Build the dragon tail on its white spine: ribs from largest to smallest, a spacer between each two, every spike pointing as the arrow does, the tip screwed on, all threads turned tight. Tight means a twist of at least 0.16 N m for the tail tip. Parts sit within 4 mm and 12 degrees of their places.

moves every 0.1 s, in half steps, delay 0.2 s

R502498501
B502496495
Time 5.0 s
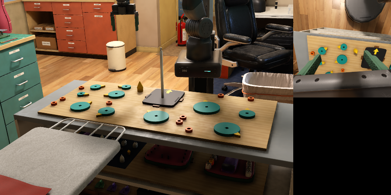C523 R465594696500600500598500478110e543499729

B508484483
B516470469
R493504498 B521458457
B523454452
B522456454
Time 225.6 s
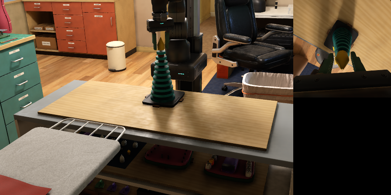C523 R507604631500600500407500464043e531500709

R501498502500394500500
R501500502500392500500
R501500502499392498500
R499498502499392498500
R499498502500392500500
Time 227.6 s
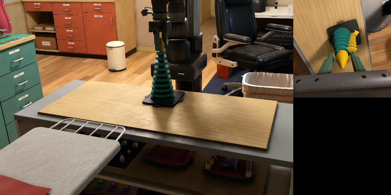C523 R507603631500600500542500591043e531500709

R501500502499402498500
R501498502499414498460
R499498502498446501460
R501498502498478501460
R501498502500494500468
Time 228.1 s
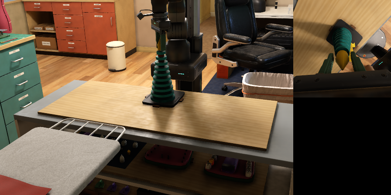C523 R507604631500600500457500591042e531500709

hold
hold
hold
hold
R501498502500532500500
R501500502500564500500
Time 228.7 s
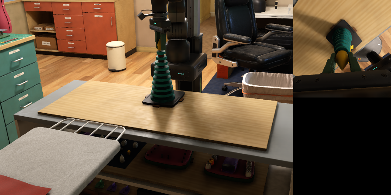C523 R507604631500600500453500588031e531500709

R501500502500588500500
R500500500500600500500
R500500500500606500500
R500500500500608500500
R500500500500608500500
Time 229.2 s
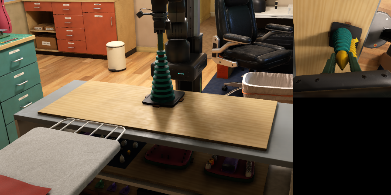C523 R507604631500600500530500596031e531500709

R500500500500608500500
R500500500500608500500
R500500500500608500500
R500500500500606500500
R500500500500606500500
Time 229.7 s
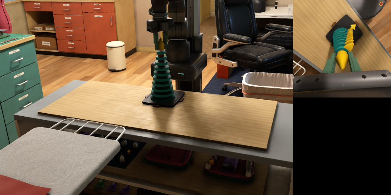C523 R507604631500600500596500527031e531500709

R500500500500608500500
R500500500500608500500
R500500500500608500500
R500500500500608500500
R500500500500608500500
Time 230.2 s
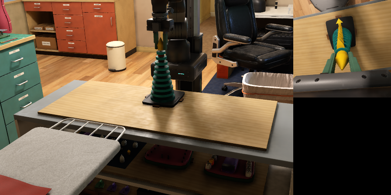C523 R507604631500600500575500434031e531500709

R500500500500608500500
R500500500500608500500
R498500501500608500500
R498500501500608500500
R498500501500608500500
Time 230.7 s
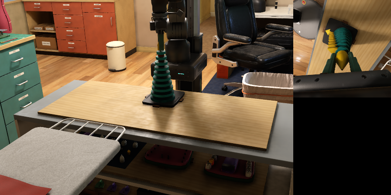C523 R507604631500600500486500401031e531500709

R500500500500606500500
R500500500500606500500
R501500502500598500500
R501500502500586500513
R501500502500554500500
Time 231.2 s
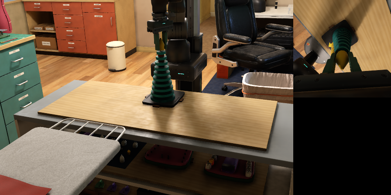C523 R507604631500600500411500455031e531500709

R501500502500522500500
R501500502500506500500
hold
hold
R499498502
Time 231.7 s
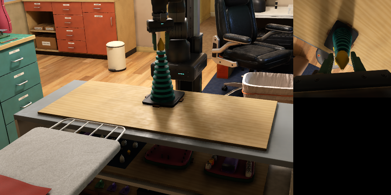C523 R507604631500600500402500479044e531500709

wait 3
R501498502500468500500
R501500502500436500500
R500500500500414500500
R500500500500400500500
R501498502500394500500
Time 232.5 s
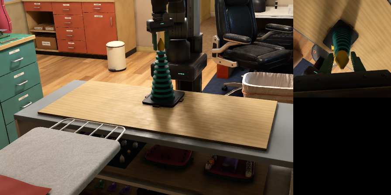C523 R507604631500600500413500450044e531500708

R501498502500392500500
R499498502500392500500
R499500502500392500500
R501500502500394500500
R501498502500394500500
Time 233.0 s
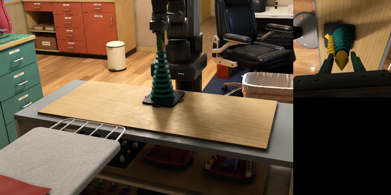C523 R507604631500600500493500400044e531500709

R501498502500392500500
R499498502500392500500
R501500502500392500500
R501500502500392500500
R501500502500394500500
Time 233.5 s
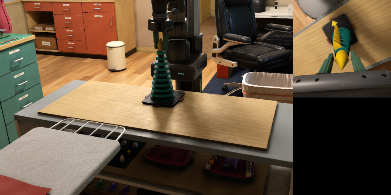C523 R507604631500600500580500440044e531500709

R499498502500394500500
R499498502500392500500
R501498502500392500500
R501500502500392500500
R501500502500392500500
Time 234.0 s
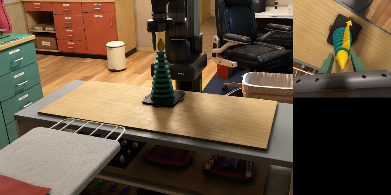C523 R507604631500600500594500534044e531500709

R501498502500394500500
R501498502500394500500
R501498502500392500500
R501500502500394500500
R500500500498402501500
